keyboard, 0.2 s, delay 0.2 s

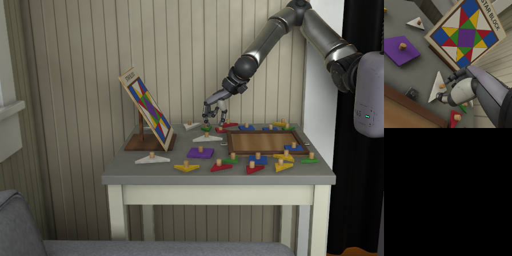R 64 346 1310, 1 100 -1, -98 1 19, 15, tips 13 20 104, 12 59 105, 6 37 63, -9 34 55. Base. Camera 406, -1 27 96, 100 2 0

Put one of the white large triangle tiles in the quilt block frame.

> a19 w38 e8 x1
